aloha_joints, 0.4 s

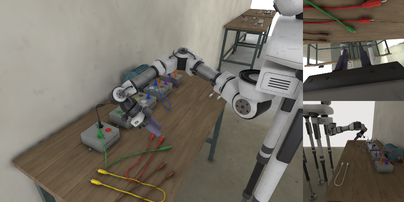R joints 24 103 -101 102 -40 105 54, 545 163 102, -69 -26 -67, 36 -93 -1, 30. Torso joints 593. Base. Camera 229 742 646, 44 -73 -52, -86 -52 0
[0.415, 1.800, -1.765, 1.772, -0.706, 1.837, 0.949, 0.27, 0.593, 0.000, 0.000, 0.000]

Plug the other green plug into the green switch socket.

[0.321, 1.816, -1.839, 1.863, -0.841, 1.822, 0.771, 0.27, 0.592, 0.000, 0.000, 0.000]
